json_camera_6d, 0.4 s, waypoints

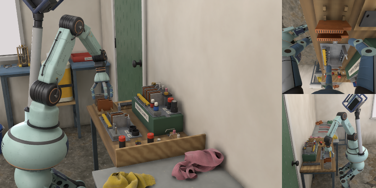R -232 14 2027, 10 99 6, 97 -9 -21, 113, tips 0 -65 147, 56 32 147, -56 32 147. Base. Camera 782, -1 -94 -33
{"arm": {"position": [-0.232, 0.014, 2.027], "rotation": [0.201, -0.082, 0.976, 0.974, -0.090, -0.208], "gripper": 0.113, "thumb": [0.000, -0.065, 0.147], "index": [0.056, 0.032, 0.147], "middle": [-0.056, 0.032, 0.147]}, "base": [0.000, 0.000, 0.000]}

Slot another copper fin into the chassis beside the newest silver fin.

{"arm": {"position": [-0.230, 0.031, 2.033], "rotation": [0.204, -0.087, 0.975, 0.974, -0.084, -0.212], "gripper": 0.085, "thumb": [0.000, -0.053, 0.147], "index": [0.042, 0.025, 0.147], "middle": [-0.041, 0.024, 0.147]}, "base": [0.000, 0.000, 0.000]}
